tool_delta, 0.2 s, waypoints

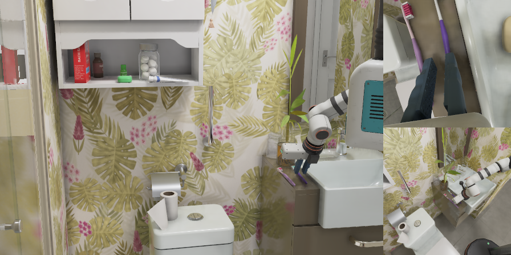R 397 567 1678, -12 86 50, 99 5 14, 18. Camera 707, 0 24 97, 100 0 0

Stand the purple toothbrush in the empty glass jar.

R510508509499499507500
